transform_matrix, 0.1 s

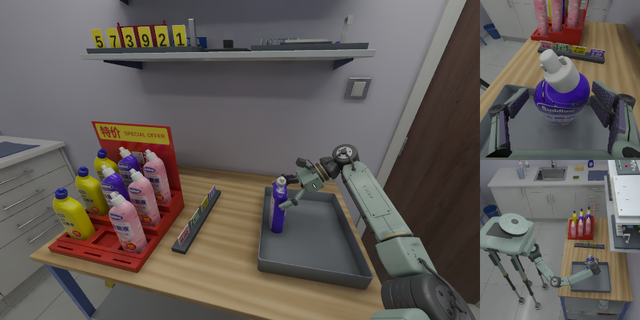R 762 97 155, -29 75 -60, 93 36 0, 104. Base. Camera 241 34 556, 83 33 -46, 37 -93 0
matrix: -0.220 0.932 -0.288 0.762 0.560 0.362 0.745 0.097 0.799 0.002 -0.601 0.155; gripper: 0.104
base: 0.000 0.000 0.000

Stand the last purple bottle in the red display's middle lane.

matrix: -0.220 0.932 -0.288 0.761 0.560 0.362 0.745 0.100 0.799 0.002 -0.601 0.150
